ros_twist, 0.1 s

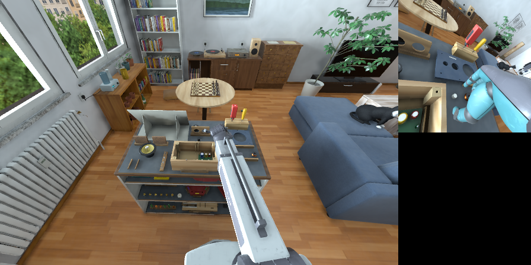R 699 34 159, 2 -1 -100, 83 -56 2, 31, tips 15 13 122, 15 82 123, 6 36 87, -9 31 78, -18 32 70. Base. Camera 36 173 879, 73 2 -69, 2 -100 0

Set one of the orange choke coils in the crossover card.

twist: {linear: {x: 0.030, y: -0.188, z: -0.102}, angular: {x: 0.03, y: 0.04, z: -0.50}}
gripper: {position: 0.031}
thumb: {thumb_x: 0.000, thumb_y: 0.000, thumb_z: 0.000}
index: {index_x: 0.000, index_y: 0.000, index_z: 0.000}
middle: {middle_x: 0.000, middle_y: 0.000, middle_z: 0.000}
ring: {ring_x: 0.000, ring_y: 0.000, ring_z: 0.000}
little: {little_x: 0.000, little_y: 0.000, little_z: 0.000}
cmd_vel: {linear: {x: 0.000, y: 0.000}, angular: {z: 0.00}}
